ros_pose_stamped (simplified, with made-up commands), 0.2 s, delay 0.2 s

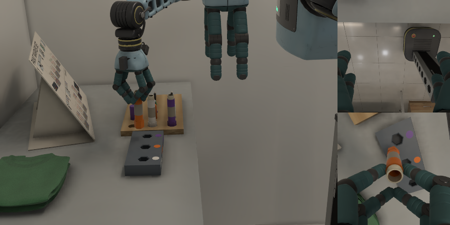R 488 -85 160, 0 -1 -100, -93 38 0, 16, tips 18 -15 130, 19 17 131, -19 5 127, -19 -6 127. L 293 361 377, 0 0 -100, 0 -100 0, 112, tips 19 66 131, 19 -66 131, -19 -66 131, -19 66 131. Base. Camera 362 1048 560, 3 -93 -37, -100 -2 -4
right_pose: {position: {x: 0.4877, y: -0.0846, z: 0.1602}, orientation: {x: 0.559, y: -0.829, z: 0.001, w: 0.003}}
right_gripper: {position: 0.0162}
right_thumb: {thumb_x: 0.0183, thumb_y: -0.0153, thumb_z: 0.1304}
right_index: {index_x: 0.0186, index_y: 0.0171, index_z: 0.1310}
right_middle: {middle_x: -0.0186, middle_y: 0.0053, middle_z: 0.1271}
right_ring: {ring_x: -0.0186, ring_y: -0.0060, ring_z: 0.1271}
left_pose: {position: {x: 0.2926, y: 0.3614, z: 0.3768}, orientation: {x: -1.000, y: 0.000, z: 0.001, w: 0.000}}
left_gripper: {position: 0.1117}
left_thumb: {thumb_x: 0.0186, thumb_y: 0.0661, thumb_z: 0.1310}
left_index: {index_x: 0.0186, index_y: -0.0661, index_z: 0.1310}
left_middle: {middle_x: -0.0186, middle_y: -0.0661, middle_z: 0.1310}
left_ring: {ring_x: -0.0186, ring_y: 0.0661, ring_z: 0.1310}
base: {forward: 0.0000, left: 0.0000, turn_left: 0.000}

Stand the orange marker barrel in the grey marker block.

right_pose: {position: {x: 0.4724, y: -0.0303, z: 0.1394}, orientation: {x: 0.556, y: -0.831, z: 0.000, w: 0.001}}
right_gripper: {position: 0.0014}
right_thumb: {thumb_x: 0.0183, thumb_y: 0.0000, thumb_z: 0.1244}
right_index: {index_x: 0.0186, index_y: -0.0069, index_z: 0.1199}
right_middle: {middle_x: -0.0186, middle_y: -0.0055, middle_z: 0.1217}
right_ring: {ring_x: -0.0186, ring_y: 0.0053, ring_z: 0.1214}
left_pose: {position: {x: 0.2925, y: 0.3615, z: 0.3767}, orientation: {x: -1.000, y: 0.000, z: 0.001, w: -0.001}}
base: {forward: -0.0001, left: -0.0001, turn_left: -0.001}
